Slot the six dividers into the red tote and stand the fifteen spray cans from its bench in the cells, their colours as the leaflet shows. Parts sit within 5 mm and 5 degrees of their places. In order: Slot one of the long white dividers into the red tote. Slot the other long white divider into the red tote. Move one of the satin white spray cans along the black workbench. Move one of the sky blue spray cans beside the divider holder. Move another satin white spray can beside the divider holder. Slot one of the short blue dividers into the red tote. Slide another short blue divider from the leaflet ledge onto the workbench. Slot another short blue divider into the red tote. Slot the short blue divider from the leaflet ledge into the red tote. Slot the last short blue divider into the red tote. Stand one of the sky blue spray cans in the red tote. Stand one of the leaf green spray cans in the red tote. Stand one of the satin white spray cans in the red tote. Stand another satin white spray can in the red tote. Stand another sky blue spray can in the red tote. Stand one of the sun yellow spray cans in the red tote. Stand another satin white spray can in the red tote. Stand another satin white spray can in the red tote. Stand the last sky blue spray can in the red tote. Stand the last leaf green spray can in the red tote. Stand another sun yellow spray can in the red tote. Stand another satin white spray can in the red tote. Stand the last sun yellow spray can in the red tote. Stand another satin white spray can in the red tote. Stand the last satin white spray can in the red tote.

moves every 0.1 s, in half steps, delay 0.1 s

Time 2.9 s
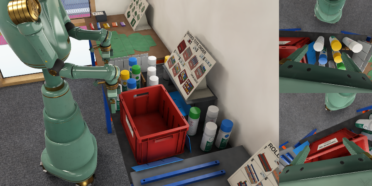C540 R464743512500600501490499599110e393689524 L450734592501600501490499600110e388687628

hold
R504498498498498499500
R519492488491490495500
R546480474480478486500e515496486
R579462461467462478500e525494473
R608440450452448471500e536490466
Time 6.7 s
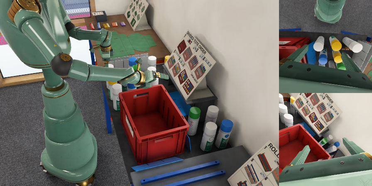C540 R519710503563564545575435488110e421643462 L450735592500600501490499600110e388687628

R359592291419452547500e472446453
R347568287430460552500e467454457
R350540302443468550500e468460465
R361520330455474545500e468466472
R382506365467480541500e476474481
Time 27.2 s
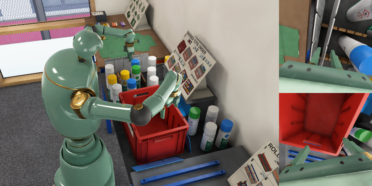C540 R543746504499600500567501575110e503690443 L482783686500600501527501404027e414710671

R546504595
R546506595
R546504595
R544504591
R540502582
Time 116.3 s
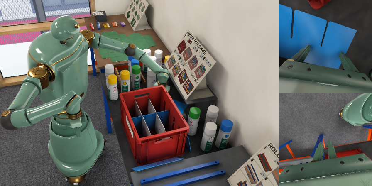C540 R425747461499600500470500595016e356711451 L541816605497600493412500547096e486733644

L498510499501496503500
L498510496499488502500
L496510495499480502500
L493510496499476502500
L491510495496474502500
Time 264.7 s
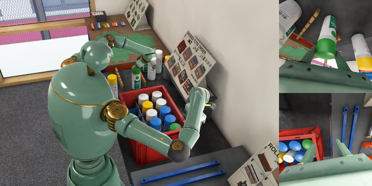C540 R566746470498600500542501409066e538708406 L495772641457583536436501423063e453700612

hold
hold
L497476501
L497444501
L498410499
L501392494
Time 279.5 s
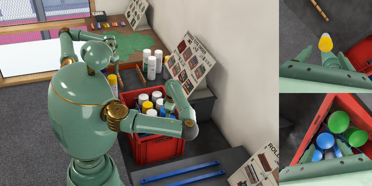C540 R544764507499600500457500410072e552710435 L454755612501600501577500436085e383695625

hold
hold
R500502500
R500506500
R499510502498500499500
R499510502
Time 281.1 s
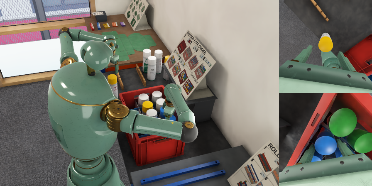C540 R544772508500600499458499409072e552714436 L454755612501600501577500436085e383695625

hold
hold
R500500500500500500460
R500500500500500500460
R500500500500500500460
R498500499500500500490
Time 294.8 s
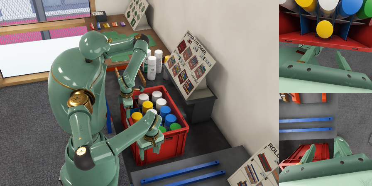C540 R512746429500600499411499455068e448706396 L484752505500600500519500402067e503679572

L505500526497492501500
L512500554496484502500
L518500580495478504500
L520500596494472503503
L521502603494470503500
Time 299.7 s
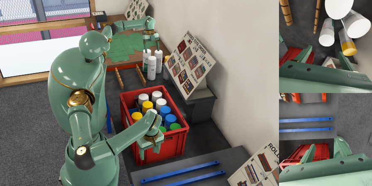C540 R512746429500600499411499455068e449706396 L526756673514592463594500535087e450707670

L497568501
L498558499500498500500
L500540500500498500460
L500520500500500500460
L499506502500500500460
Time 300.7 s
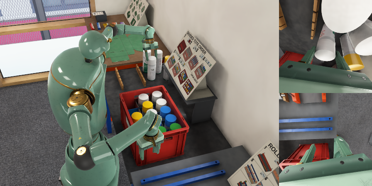C540 R512746429500600499411499455068e449706396 L526772673514592462594501535063e452709669

L497502501501500498500
hold
hold
hold
L502476501
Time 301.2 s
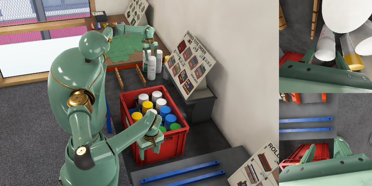C540 R512746429500600499411499455068e449706396 L526772673514592462594500535063e451709670

L503446499500502500500
L502412497498506499500
L500392493498508499500
L498386487498508499500
L499388478498508499500
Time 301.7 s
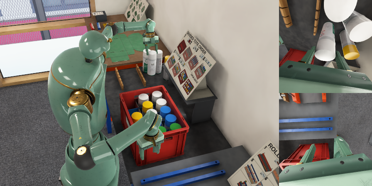C540 R512746429500600499411499455068e449706396 L526754672511592462595501531063e452706669

L500392465497510501500
L500396453496510500500
L498402441497510498500
L495412430498512499500
L493424417497512501500
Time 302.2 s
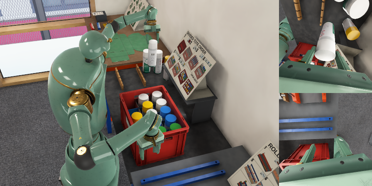C540 R512746429500600499411499455068e449706396 L526728661507591460597502523063e455700668

L495434406496512502500e512472491
L494446401496510502500
L493454398497510501500
L492464395497510501500
L493472394497510501500
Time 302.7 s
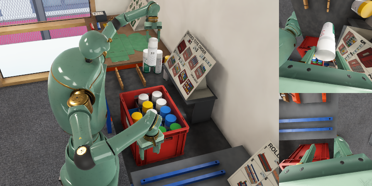C540 R512746429500600499411499455068e449706396 L524714635502591458599504513063e459695666

L492478391499510502500
L492484391498510503500
L492488391498510503500e535482481
L492492391499510502500e539480477
L492494391499510502500e544482473
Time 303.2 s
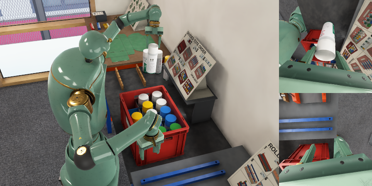C540 R512746429500600499411499455068e449706396 L523711606496590457600506504063e469691661

L491494390499508502500e547480467
L491494393499508502500
L491494393499508502500
L493494394497510501500
L494494392497510501500
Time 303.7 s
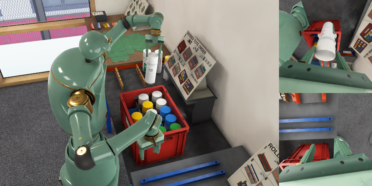C540 R512746429500600499411499455068e449706396 L521710577491590457600508496063e483686650

L494494392499508502500
L492494391499508502500
L492494391497508501500
L494494392497508501500
L494494392499508502500e544484414
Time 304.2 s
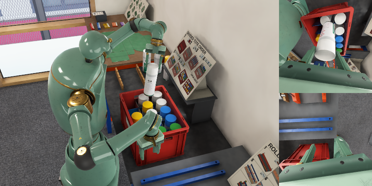C540 R512746429500600499411499455068e449706396 L520710548486589456599509488063e498683631

L494494392499508502500e536480412
L494494392497508501500
L494494392497510501500
L492496391497510501500
L494496392498508499500
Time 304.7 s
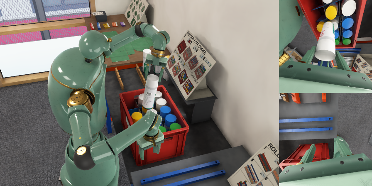C540 R512746429500600499411499455068e449706396 L518710521481588457597511480063e505679610

L494496392498508499500
L493494394497508501500
L493494394497508501500
L495494402497506501500
L495496425498504499500
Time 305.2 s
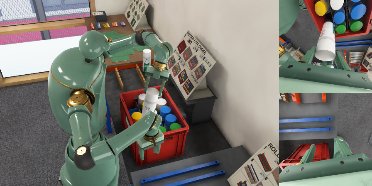C540 R512746429500600499411499455068e449706396 L517709492477588458595512472063e505679581

L496496451498504499500
L497496477
L499496495
hold
L499496502
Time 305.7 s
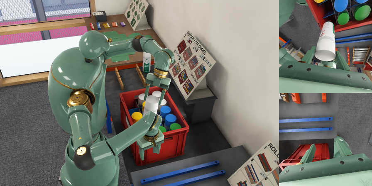C540 R512746429500600499411499455068e448706396 L516710480476587458594511469063e502679568

hold
L499496502499500502500
L499500502
L496516500498500503500
L495536497500500504500
L497554498
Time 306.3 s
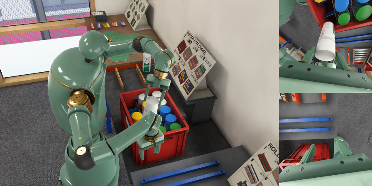C540 R512746429500600499411499455068e448706396 L516714480474587457594513469063e503682569

L496564500
L497566501499502502500
L498566503
L496564502501500498500
L489564498503500495500
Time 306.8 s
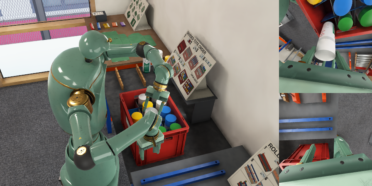C540 R512746429500600499411499455068e448706396 L516733480474587458594513468063e508692571

L475572495505500487500
L466580491507500481500
L469584493505500484500
L479580497503500490500
L488570500
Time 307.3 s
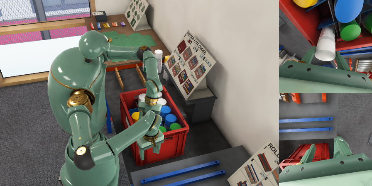C540 R512746429500600499411499455068e448706396 L509755478486591461595501469063e509699571

L496554502
L499546502
L499542502
L499532502
L499520502
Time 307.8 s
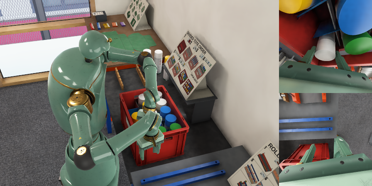C540 R512746429500600499411499455068e448706396 L509768478486591462595501469063e509707570

L499508502
hold
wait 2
L500498500
hold
hold
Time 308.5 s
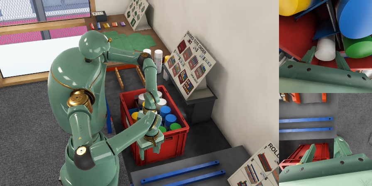C540 R512746429500600499411499455068e448706396 L509769478486591461595501469063e509707570

L499498502
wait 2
L500496500
hold
L498498499500500500510
L497498501500500500503
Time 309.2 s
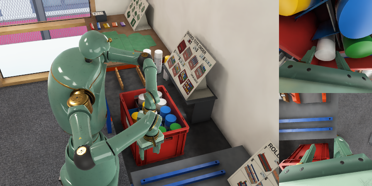C540 R512746429500600499411499455068e448706396 L509769478486591462595501469063e509707570

L499494502
L499472502
L500446500501502498500
L499424502
L498410503
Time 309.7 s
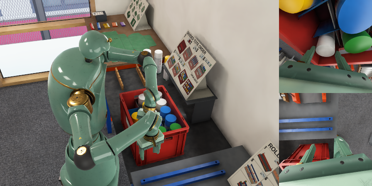C540 R512746429500600499411499455068e448706396 L509761478486592462595501468066e509701570

L497400512504504498500
L496398526506508497503
L493404547509510496500
L493418568511512497500
L492434588511512497500
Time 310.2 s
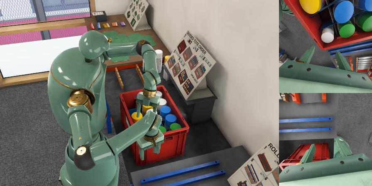C540 R512746429500600499411499455068e448706396 L508735485487594467593500463069e506684576

L491452602511512497503
L490468608509510496500
L489478612509510496500
L488488614512510495500
L488496614511510497504
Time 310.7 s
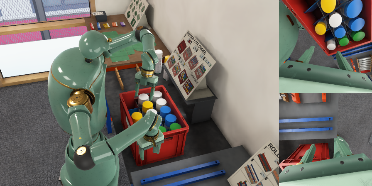C540 R512746429500600499411499455068e448706396 L506725510488596475589499455072e505676595

L490500615509510496500
L494500617509510496500
L496500616511510497500
L502502615511508497503
L507502613509508496500
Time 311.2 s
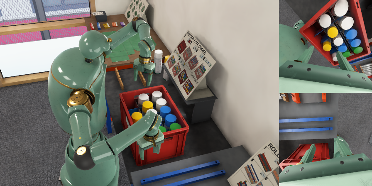C540 R512746429500600499411499455068e448706396 L505725541491598484585499447076e499674621

L511502616509510496500
L516502614510510494500
L522502613510510494500
L529502612510508494500
L534502611510508494503
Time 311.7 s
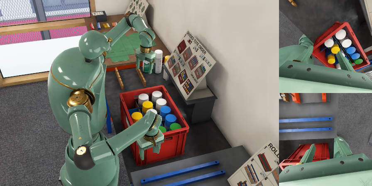C540 R512746429500600499411499455068e448706396 L510725574495600492580499440079e483677646

L538502609509510493500e450510545
L542500606509510493500e455508536
L547500605509508493500e462508529
L550502604509508493500
L552502605509508493500
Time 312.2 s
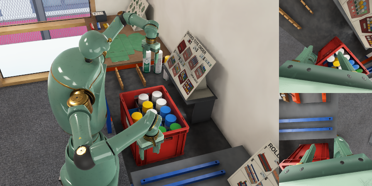C540 R512746429500600499411499455068e448706396 L521725602500600498574498433082e471680656

L553500603509508493500
L553502603509508493500
L553502603510510492500
L552502605510510492500
L552504605509508493503
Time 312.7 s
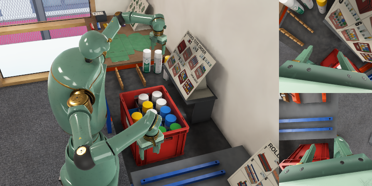C540 R512746429500600499411499455068e448706396 L535725629507600504568498427082e468683659

L551510602509508493500
L552518601510508492500
L552526601510510492500
L549536598510510492500
L545552592510508492500
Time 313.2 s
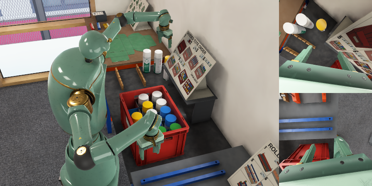C540 R512746429500600499411499455068e448706396 L549729656513599509562499422085e472686658

L540566582509508493500
L532582563507506492500
L522590545506506494500
L511580525505504496500
L503560511
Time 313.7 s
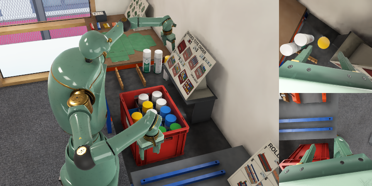C540 R512746429500600499411499455068e448706396 L558746672518598512557500418085e476694658

L500532504
hold
hold
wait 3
L497500501
hold
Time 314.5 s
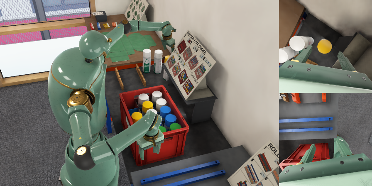C540 R512746429500600499411499455068e449706396 L558754673519597514557500418085e476697658

hold
L500502500
L500522500
L497544501
L496562502500498500500
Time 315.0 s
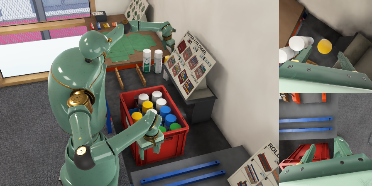C540 R512746429500600499411499455068e449706396 L558757673519597514557500418085e476698658

L498570503
L498558503
L497538501500500500460
L498520499500500500460
L500506500500500500460
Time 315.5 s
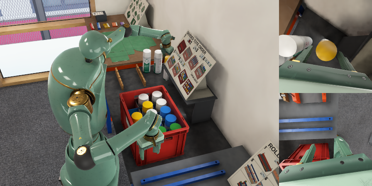C540 R512746429500600499411499455068e449706396 L558772674519597514558501418068e477704659

L499506502500500500490
L499506502498500499490
L497506501498500499490
hold
hold
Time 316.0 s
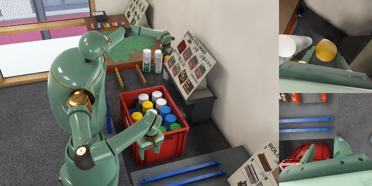C540 R512746429500600499411499455068e449706396 L558772674519597514558501418063e477704659

L499506502
hold
hold
L499478502498502499500
L499448502497506501500
L500412500498514499500
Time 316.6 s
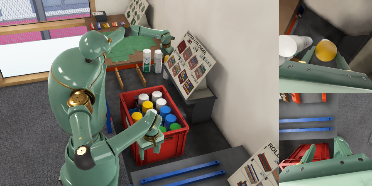C540 R512746429500600499411499455068e449706396 L558770674519597513557500418063e477704659

L499390497499520497500
L500382496499524497500
L502384497499524497500
L503384499499524497500
L501384498499524497500
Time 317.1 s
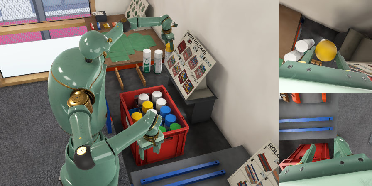C540 R512746429500600499411499455068e448706396 L558742674521597508540499408063e475695658

L500384493500526496500e505446480
L498384487499528495500
L491384481498528496500
L487390471499530497500
L481394458499534497500
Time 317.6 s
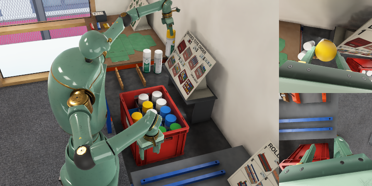C540 R512746429500600499411499455068e449706396 L556710670524597500512497401063e477679651

L473400447499536497500
L466412436498538496500
L460424425497538498500e474474501
L456436418497538498500e472486509
L452448409497538498500e470490512
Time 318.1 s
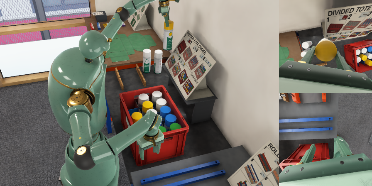C540 R512746429500600499411499455068e448706396 L547688652523597490478495403063e472670650

L448460404497536498500
L446468403497534498500
L443478399496534500500
L443486399497534501500
L443490399497532501500
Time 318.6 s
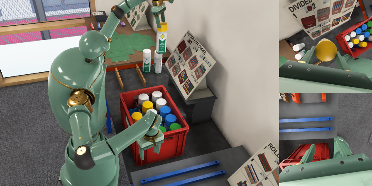C540 R512746429500600499411499455068e449706396 L533682626520596481448494415063e465669653

L443492399496530500500
L442496398496530500500
L442496401498532499500
L446496398497532501500
L452496397497532501500
